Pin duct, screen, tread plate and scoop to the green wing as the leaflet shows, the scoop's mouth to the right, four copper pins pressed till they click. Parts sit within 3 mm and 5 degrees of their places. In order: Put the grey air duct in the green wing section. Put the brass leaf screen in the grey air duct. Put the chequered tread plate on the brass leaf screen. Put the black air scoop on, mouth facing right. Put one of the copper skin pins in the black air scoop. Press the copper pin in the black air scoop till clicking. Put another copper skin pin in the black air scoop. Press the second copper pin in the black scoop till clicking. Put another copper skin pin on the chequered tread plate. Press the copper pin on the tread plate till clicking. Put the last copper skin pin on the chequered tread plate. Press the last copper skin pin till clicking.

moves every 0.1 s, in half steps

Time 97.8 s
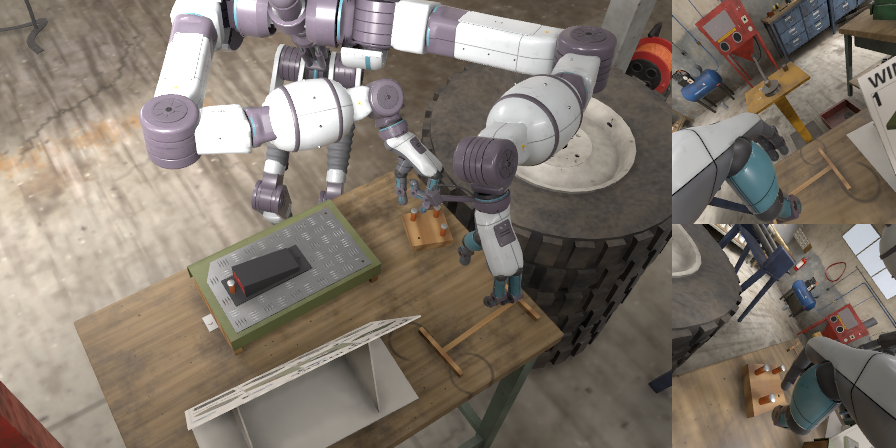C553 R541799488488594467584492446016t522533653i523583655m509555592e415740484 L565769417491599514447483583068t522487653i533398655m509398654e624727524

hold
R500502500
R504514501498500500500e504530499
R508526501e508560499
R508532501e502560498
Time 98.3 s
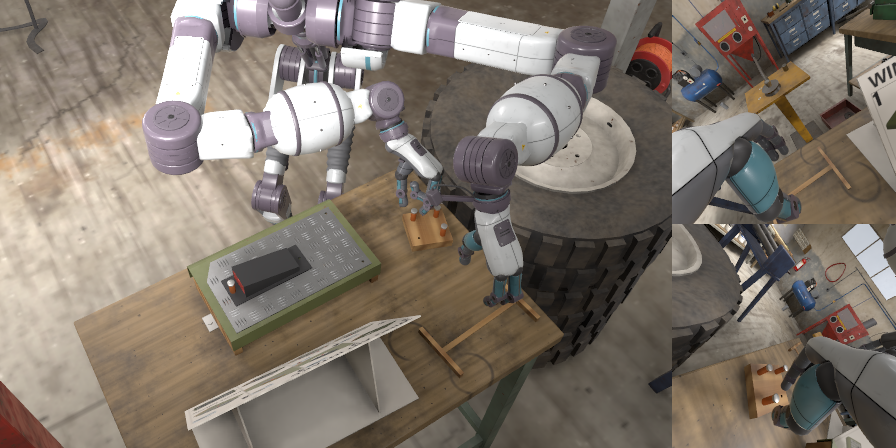C553 R542801488488594467584491446016t522533653i523583655m509555592e415746484 L565769417491599514447483583068t522487653i533398655m509398654e624727524

R504530499e502558502
R500522500e496552501
R500512502e496540501
R500506502e500524502
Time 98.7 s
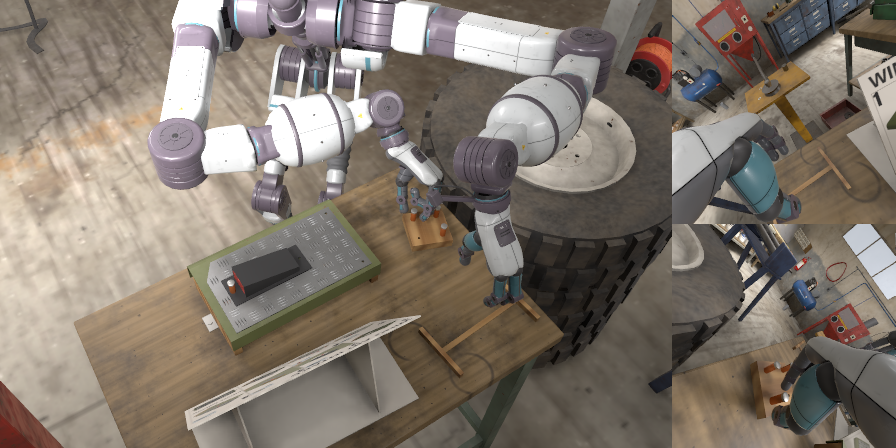C553 R542806488488594467584491446016t522533653i523583655m509555592e415757485 L565769417491599514447483583068t522487653i533398655m509398654e624728524

R500502500500498500500e498506502
R500502500
R500502500500500500500
Rt500502500i500496500
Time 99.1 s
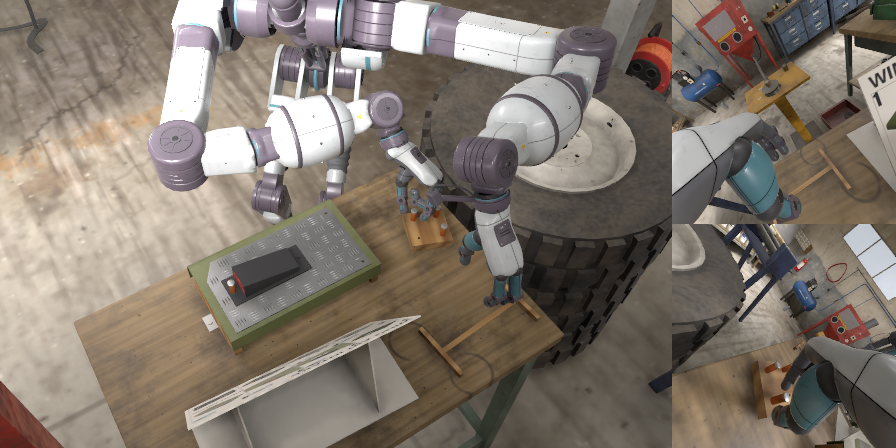C553 R542807488489594467584491447016t522533653i523583655m509555592e415757485 L565769417491599514447483583068t522487653i533398655m509398654e624727524

Rt500505500i501493500
Rt500505500i501493500
Rt500505500i501493500
Rt500504500i501493500
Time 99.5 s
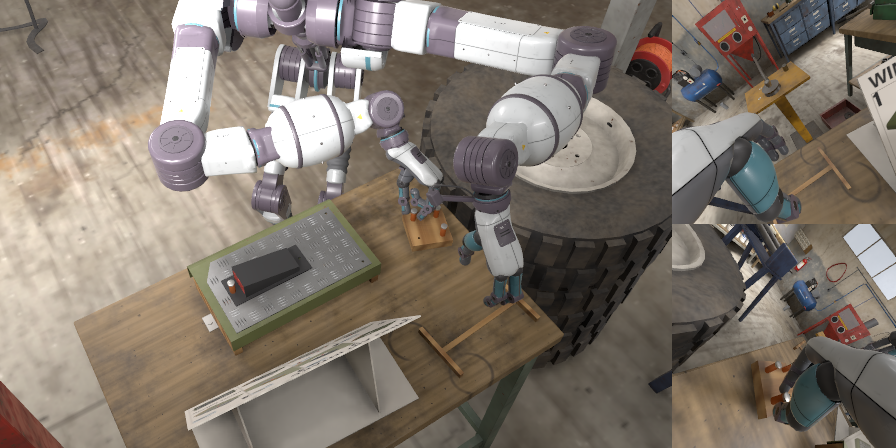C553 R542807488488594467584491447006t522539653i524574656m509555592e415758485 L565769417491599514447483583068t522487653i533398655m509398654e624727524

Rt500504500i501493500
Rt500505500i501493500
Rt499501500i500497499
Rt500504498i501493497m500500499
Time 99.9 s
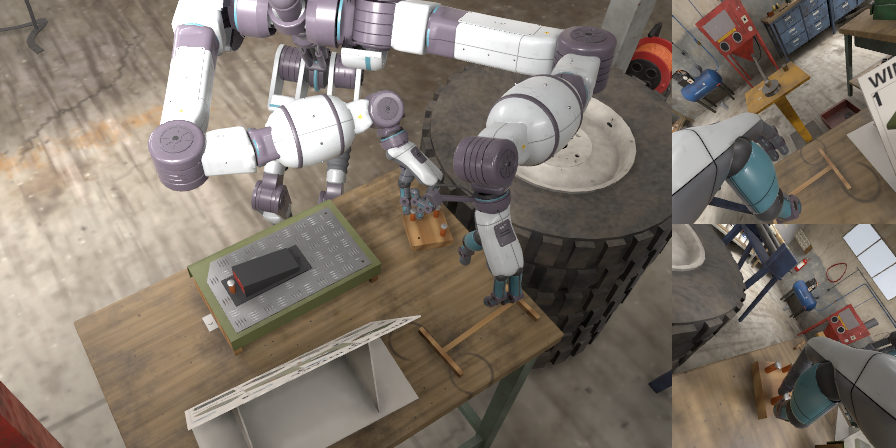C553 R542806488489594467584491447002t521540654i524569656m509555592e415757485 L565769417491599514447483583068t522487653i533398655m509398654e624727524

Rt501507497i502490496m500499496
R500500500t501512496i501492496
R500492500t502513497i501495497m500500496
R500480500m500500496
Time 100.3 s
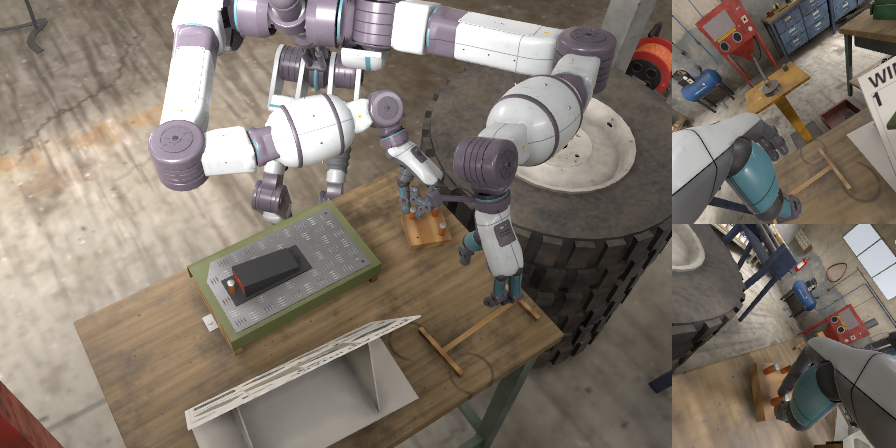C553 R542805488488594467584491447000t521541653i525569655m509554588e415757485 L565769417491599514447483583068t522487653i533398655m509398654e624727524

R496466498t502510498i501492497m500500496
R491454495500502500500
R472444482500508500500t502508498m500500496e474466497
R451444472500512500500e456464498
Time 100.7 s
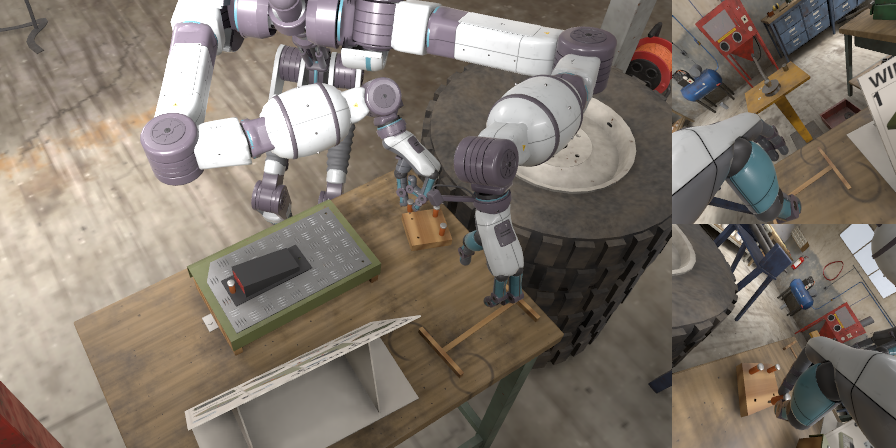C553 R538795485488594467582491444000t521542653i524570655m509554583e413752484 L565769417491599514447483583068t522487653i533398655m509398654e624728524

R434448461500514500500m500500496e441470502
R425454456500518500500e435474506
R420464451500522500500m500501498e432480507
R418472451500522500500e432484511
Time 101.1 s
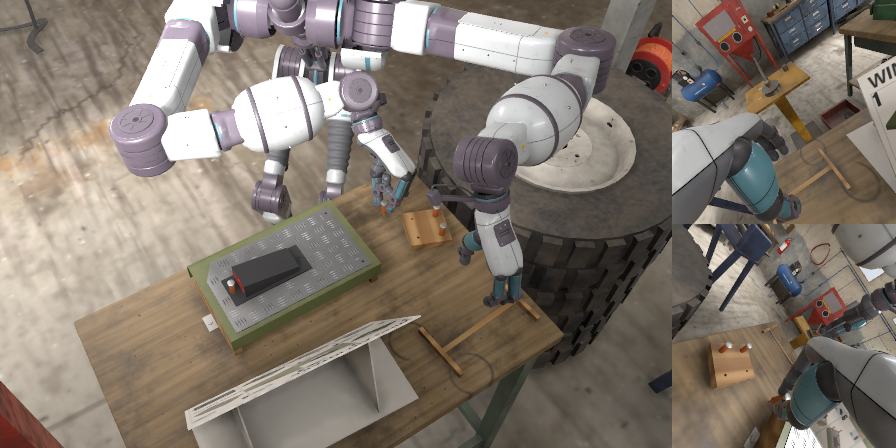C553 R521786476484594469574490433000t521542653i524570655m509555580e399747486 L565769417491599514447483583068t522487653i533398655m509398654e624728524

R416478451500522500500e434488514
R416480449498524500500e431486515
R414486449500524502500
R414486449500522502500
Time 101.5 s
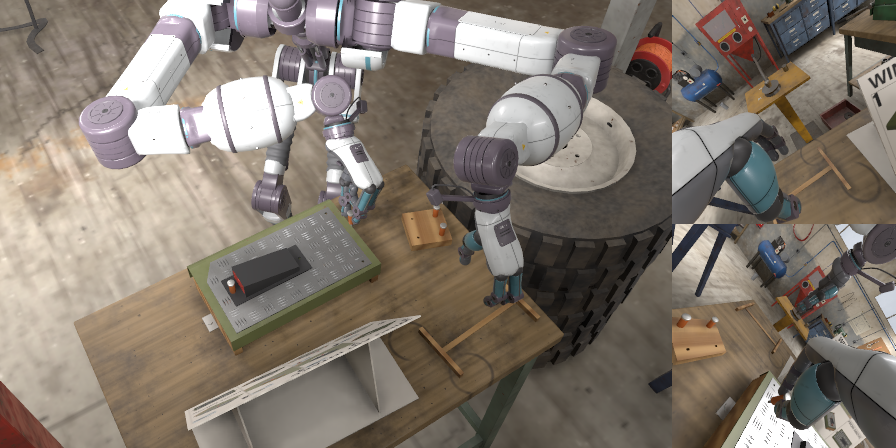C553 R503782465479594472561490422000t521542653i524570655m509555579e384745489 L565769417491599514447483583068t522487653i533398655m509398654e624727524

R414494451500522500500
R414498449498520500500e434500524
R420504451498518502500e443498523
R427508458500514502500e445504523
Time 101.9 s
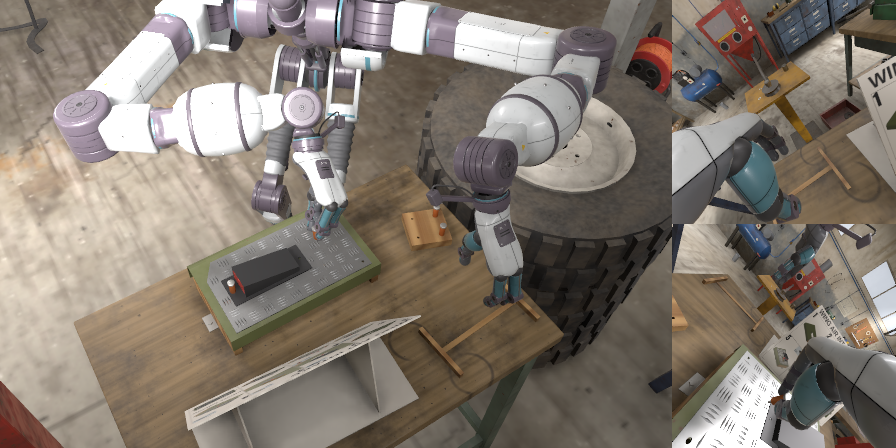C553 R484782455476594475550489414000t521542653i524570655m509555579e370745494 L565769417491599514447483583068t522487653i533398655m509398654e624728524

R444516468500510500500e455510520
R461522477500506500500t503508498m500501499
R479522487
R494518497500502502500
